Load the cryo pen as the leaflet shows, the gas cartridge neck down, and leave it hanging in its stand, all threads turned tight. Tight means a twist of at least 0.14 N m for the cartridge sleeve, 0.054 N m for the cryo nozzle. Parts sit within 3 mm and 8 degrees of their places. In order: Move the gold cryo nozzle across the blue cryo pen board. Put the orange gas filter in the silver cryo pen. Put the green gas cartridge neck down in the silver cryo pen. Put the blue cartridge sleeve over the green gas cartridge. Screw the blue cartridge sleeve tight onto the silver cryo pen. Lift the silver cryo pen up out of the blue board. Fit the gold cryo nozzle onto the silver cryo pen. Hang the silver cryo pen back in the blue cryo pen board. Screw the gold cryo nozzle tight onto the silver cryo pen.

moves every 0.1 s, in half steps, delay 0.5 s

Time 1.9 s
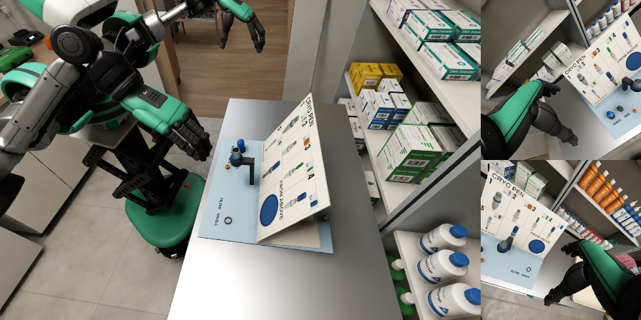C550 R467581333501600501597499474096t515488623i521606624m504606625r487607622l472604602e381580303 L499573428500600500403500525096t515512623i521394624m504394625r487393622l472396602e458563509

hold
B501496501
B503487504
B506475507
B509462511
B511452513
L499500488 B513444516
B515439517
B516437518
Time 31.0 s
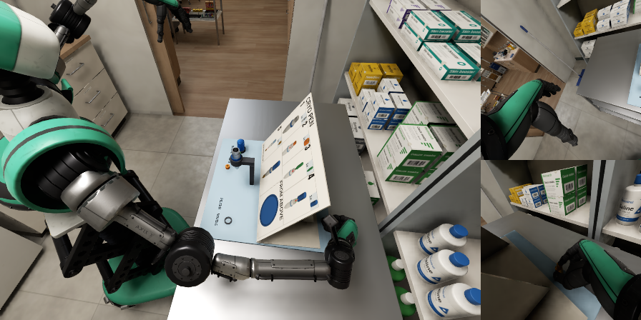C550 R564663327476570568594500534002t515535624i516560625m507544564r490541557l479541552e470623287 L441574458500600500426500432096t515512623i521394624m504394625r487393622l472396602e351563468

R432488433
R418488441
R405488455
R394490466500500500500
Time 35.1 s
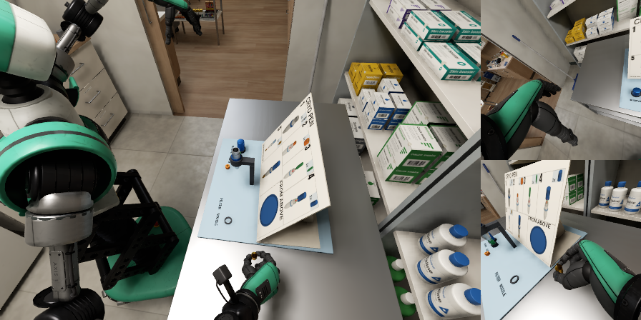C550 R504654298476570568594500534003t516535624i516560625m507545562r490542556l478542551e410634259 L451573451500600500420500440096t515512623i521394624m504394625r487393622l472396602e363563471

R519498537500492500500 B501503479
R521500537500492500500e530492498 B501503478
R522500540501492498500 B501503477
R522500541501492498500 B500503477
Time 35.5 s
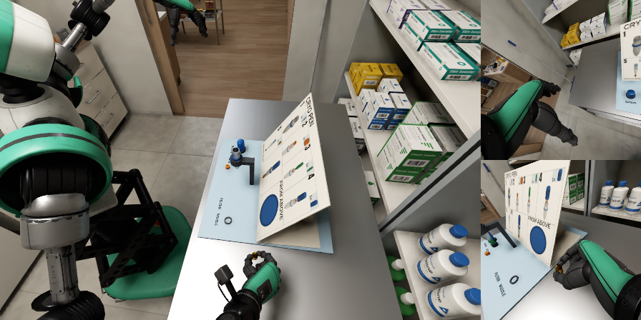C550 R504654298476570567594500534003t516535624i516560625m507545562r490542556l478542551e410634257 L456574448500600500417500445096t515512623i521394624m504394625r487393622l472396602e369563472

R521500540500490500500 B500503476
R521498541500490500500 B500503476
R520498543500490500500 B500503475
R523500543500490500500 B501503475
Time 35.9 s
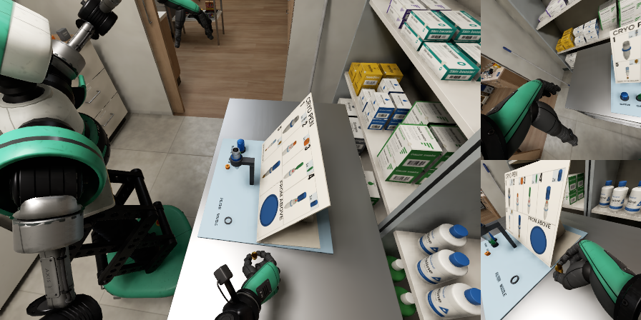C550 R504654298475570567594500534003t516535624i516560625m507545562r490542556l478542551e410633256 L461573443500600500413500450096t515512623i521394624m504394625r487393622l472396602e376563473

R523498544500490500500 B501503475
R524498544501492498500 B501503475
R523500543501492498500 B500504474
R523500544500490500500 B500504474
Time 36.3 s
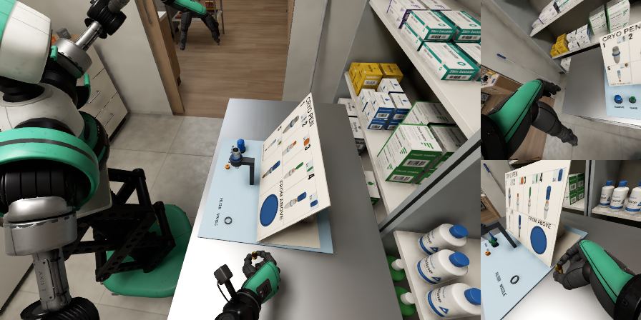C550 R504654298475570568594500534003t516535624i516560625m507545562r490542556l478542551e410632254 L467573437500600500410500457096t515512623i521394624m504394625r487393622l472396602e384563473

R523498546500490500500e540490503 B500503474
R524498545500490500500 B501503474
R523500542500490500500 B501503474
R523500544500490500500 B501504475
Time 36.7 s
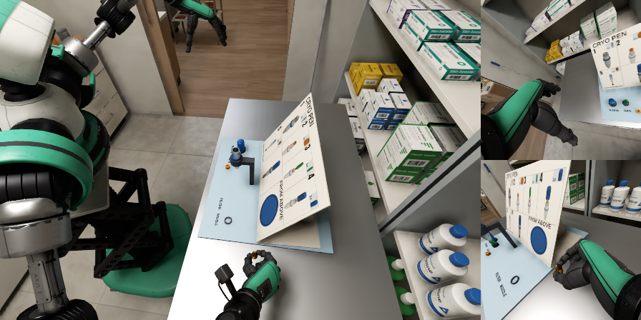C550 R504654299476569568594500534003t516535624i516560625m507545562r490542556l478542551e409631254 L472574431500600500407500463096t515512623i521394624m504394625r487393622l472396602e393563473

R522500544501490498500 B500503475
R522498546501490498500 B500503474
R521498543500490500500 B500503474
R523500541500490500500 B501504475
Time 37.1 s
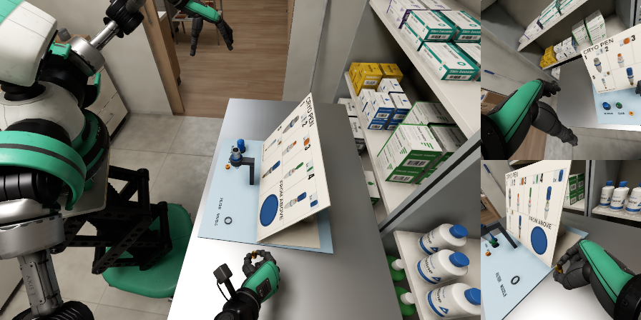C550 R504655298475569568594500534003t516535624i516560625m507545562r490542556l478542551e410630253 L477573424500600500404500471096t515512623i521394624m504394625r487393622l472396602e401563472

R523500542500492500500t503511497r500501500 B501504475
R521500545500492500500 B501503475
R520500543500490500500 B500503476
R520498540500490500500 B500503477
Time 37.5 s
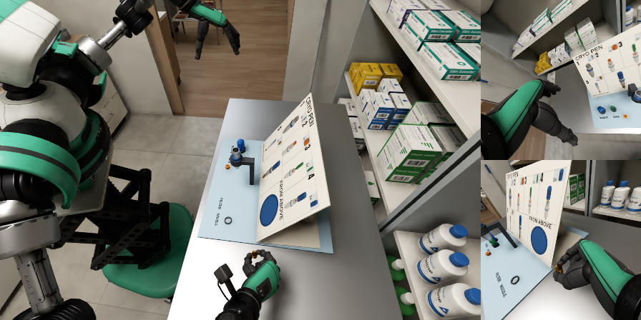C550 R504654298476570567594500534003t516535624i516560625m507545562r490542556l478542551e410630254 L482573417500600500402500478096t515512623i521394624m504394625r487393622l472396602e409563470

R520498540500492500500 B500503477
R521498539500492498500 B501503477
R522500539500492498500t500512496 B501503478
R520500536500492500500 B500503479
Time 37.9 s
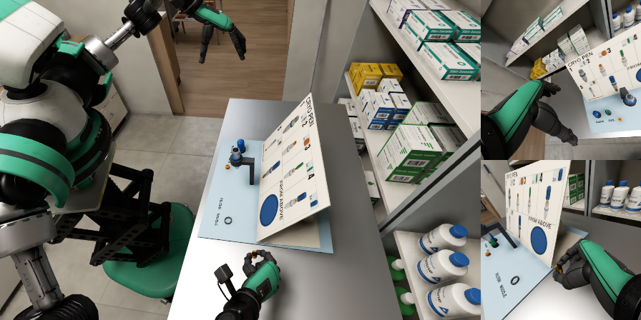C550 R504655299476570567594500534003t517535624i516560625m507545562r490543556l478542551e410631257 L486574410500600500401500485096t515512623i521394624m504394625r487393622l472396602e417563468

R517500536500492500500 B500503479
R516498533500492500500 B500502480
R516498533500492500500 B501502481
R517500531500492500500 B500502482
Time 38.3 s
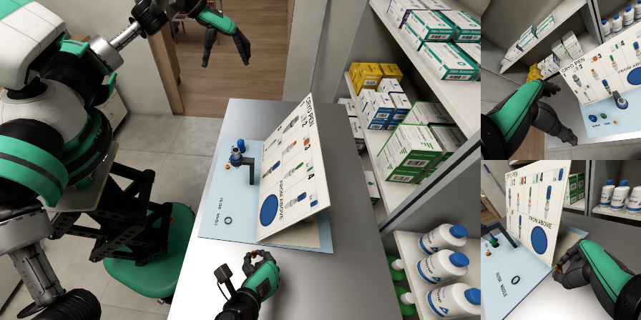C550 R504654298476570568594500534003t517535624i516560625m507545562r490543556l478542551e410632260 L488573403500600500400500492096t515512623i521394624m504394625r487393622l472396602e424563466

R515500530500494500500 B500503482
R514500530500494500500 B500502483
R512498528500494500500 B501502484
R514500524500494500500 B500502485
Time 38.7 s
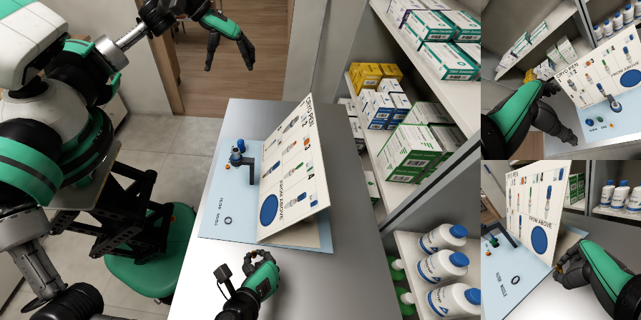C550 R504654298476570567594500534003t516535624i516560625m507545562r490543556l478542551e410631262 L491573397500600500400500498096t515512623i521394624m504394625r487393622l472396602e430563463

R515500522500494500500 B500502486
R511500524 B500502487
R509498522500496500500 B501502488
R509498520500496500500 B500501489
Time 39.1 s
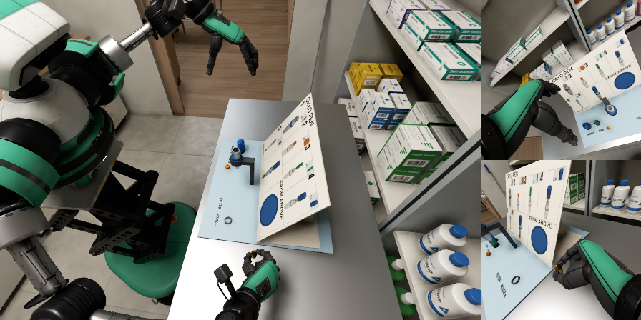C550 R504654298476570567594500534003t516535624i516560625m507545562r490543556l478542551e410631264 L492574391500600500400500503096t515512623i521394624m504394625r487393622l472396602e435563461

R509498517500496500500 B500501490
R507500514500496500500 B500501491
R505500512 B500501492
R507498511500498498500 B500501493
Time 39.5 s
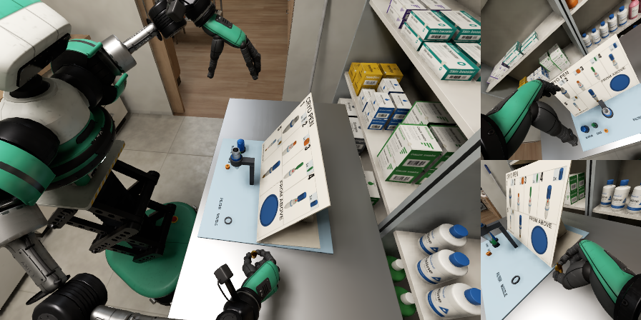C550 R504655298476570568594500533003t516535624i516560625m507545562r490543556l478542551e410631266 L494574387500600500400500507096t515512623i521394624m504394625r487393622l472396602e439563459

R505498510500498500500 B500501495
R505498508500498500500 B500501496
R503500506 B500500497
R500500504
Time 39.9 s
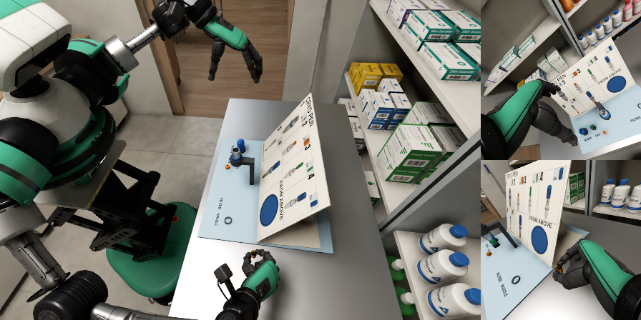C550 R504654298475570567594500534003t516535624i516560625m507545562r490543556l478542551e410630267 L494574383500600500401500510096t515512623i521394624m504394625r487393622l472396602e442563457

B500500499
hold
hold
hold
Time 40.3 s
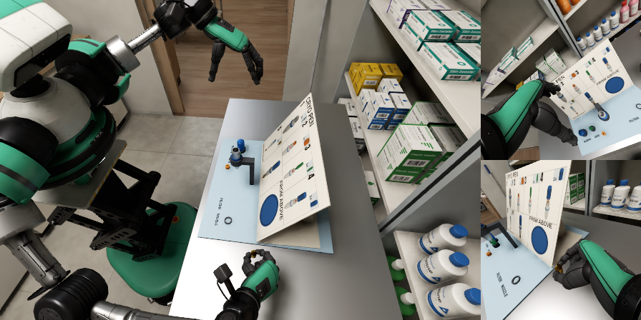C550 R504654298476570568594500534003t516535624i516560625m507545562r490543556l478542551e410630268 L494574382500600500401500512096t515512623i521394624m504394625r487393622l472396602e443563457

hold
hold
R493500507
R483500514
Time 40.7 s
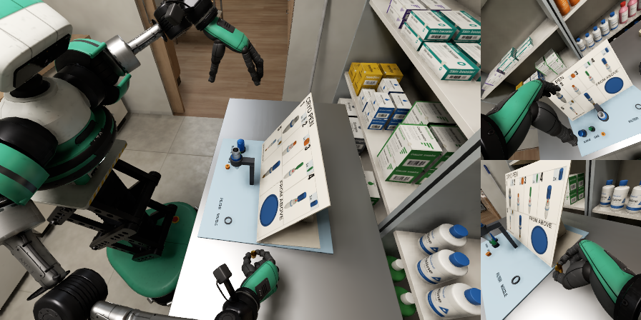C550 R504654298476570568594500533003t516535624i516560625m507545562r490543556l478542551e410630268 L494574381500600500401500512096t515512623i521394624m504394625r487393622l472396602e443563456

R472502523t500511497i502487496
R463502532
R455506547
R452508559500500498500
R457510571498500496500
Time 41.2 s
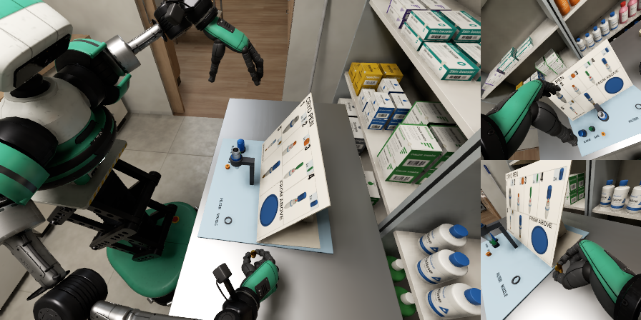C550 R503655299476570568594500533003t516535624i516560625m507545562r490543556l478542551e408631267 L495574381500600500401500512096t515512623i521394624m504394625r487393622l472396602e443563456

R466512578498500496500
R479516585498500496500
R489518588495500494500
R497518587495500492500
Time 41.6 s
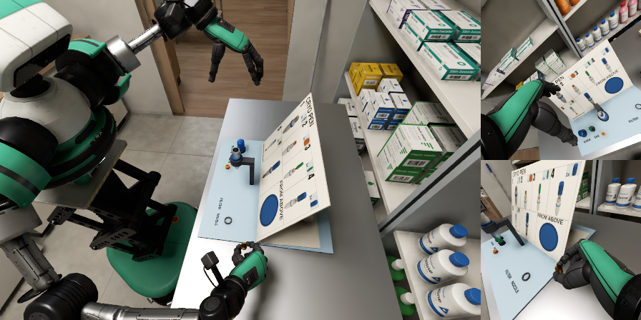C550 R495656307476570567594500533003t516534625i516559625m507545562r490543556l478542551e399637266 L494574381500600500401500512096t515512623i521394624m504394625r487393622l472396602e443563456

R501516582495500494500
R502516572498500496500
R501516562498500496500
R501514546
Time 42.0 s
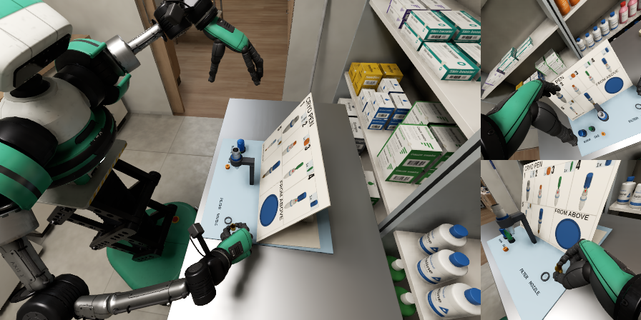C550 R488659324478572566594498533003t516534625i516559625m507545562r490543556l478542551e394641269 L494574382500600500401500512096t515512623i521394624m504394625r487393622l472396602e443563456

R501512532
R502508518
R501504512
hold
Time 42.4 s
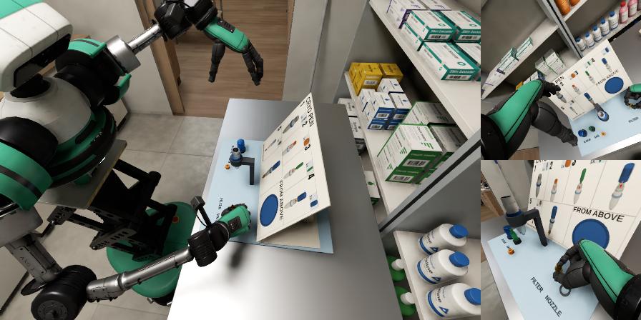C550 R488663340481575564594495533003t516534625i516559625m507545562r490543556l478542551e396645275 L494574382500600500401500512096t515512623i521394624m504394625r487393622l472396602e443563456

R500500502
hold
R500500500t501513496
hold
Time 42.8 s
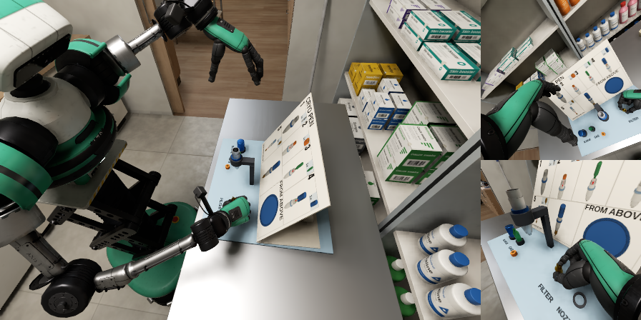C550 R489666347482575563594495533003t516534625i516559625m507545562r490543556l478542551e397646278 L494574381500600500401500512096t515512623i521394624m504394625r487393622l472396602e443563456

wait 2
R500500500
R500502500
R500506500
R500508500
R498508500
R498508500
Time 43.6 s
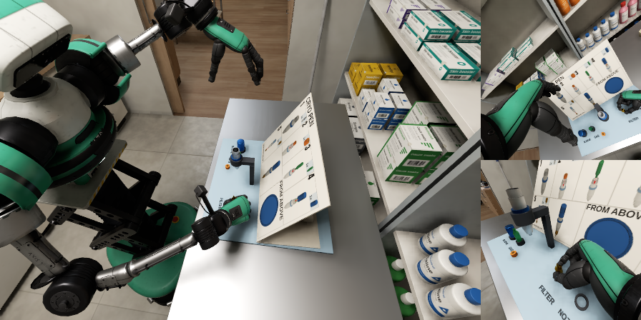C550 R489666347482575563594495533003t516534625i516560625m507545562r490543556l478542551e397646278 L494574382500600500401500512096t515512623i521394624m504394625r487393622l472396602e443563456

hold
R500502500
hold
hold
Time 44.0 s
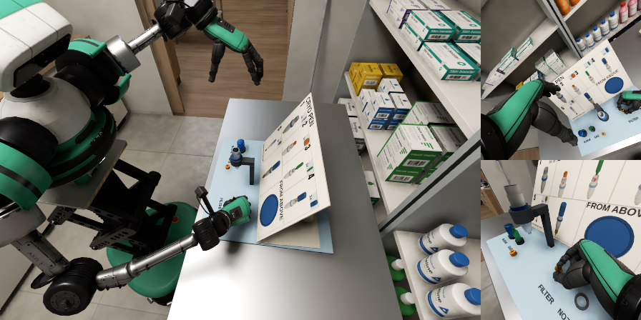C550 R489667347482575563594495533003t516534625i516560625m507545562r490543556l478542551e397646278 L494574382500600500401500512096t515512623i521394624m504394625r487393622l472396602e443563456

hold
hold
hold
Rt501506498i501494498
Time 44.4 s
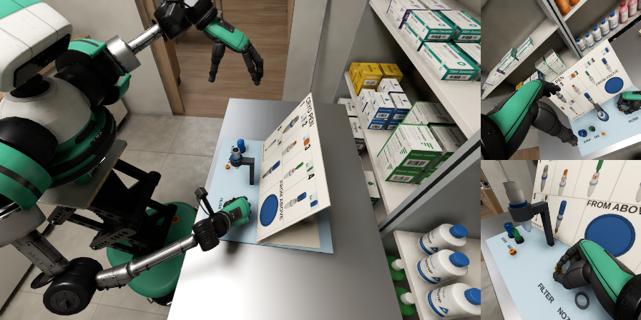C550 R489668347482575563594495533003t516534625i516560625m507545562r490543556l478542551e397646278 L494574382500600500401500512096t515512623i521394624m504394625r487393622l472396602e443563456

Rt499500500i500499500
Rt500499500i500501500
Rt500498500i500502500
Rt500498500i500502500
Rt500497500i499503500
Rt500492500i499508500m500499504r500499502l500499503
Ri499506500r500498506
Rt500495500m500499508r500500505l501498506
